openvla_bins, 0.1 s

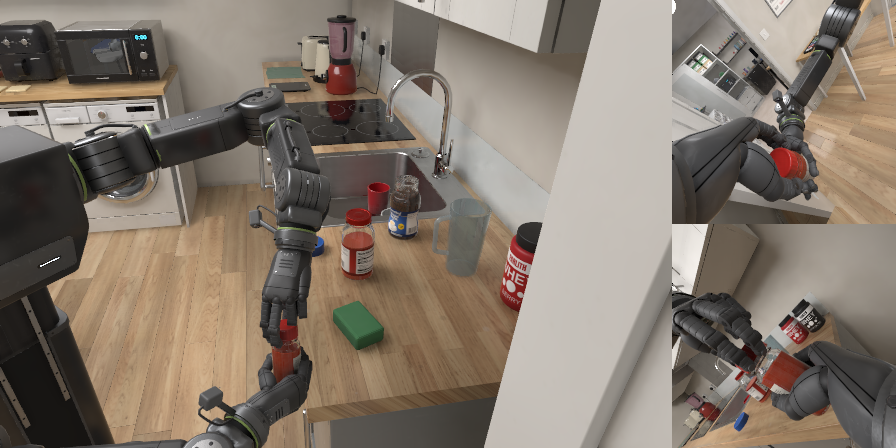R -81 200 730, -11 -50 86, 99 -5 10, 8, tips 13 31 102, 17 55 104, 4 48 101, -10 51 101, -23 71 93. L -82 152 702, 2 90 44, 22 -43 88, 41, tips 13 -16 104, 21 -65 106, 5 -75 105, -9 -34 56, -18 -33 50. Camera 680, 0 -86 -51

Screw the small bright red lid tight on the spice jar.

128 128 128 128 128 128 0 127 127 129 128 128 128 128 128 128 128 128 128 128 128 128 129 128 127 120 128 127 101 128 120 126 128 131 127 128 132 127 128 128 126 128 128 127
